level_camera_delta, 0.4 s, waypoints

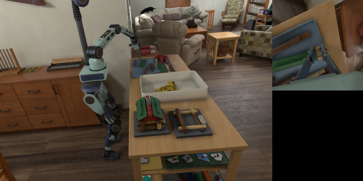R -20 703 2121, 19 96 19, 11 -22 97, 23. Base. Camera 764, -4 49 87, 100 9 0

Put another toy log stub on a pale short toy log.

R543466373498523504477 B500500500
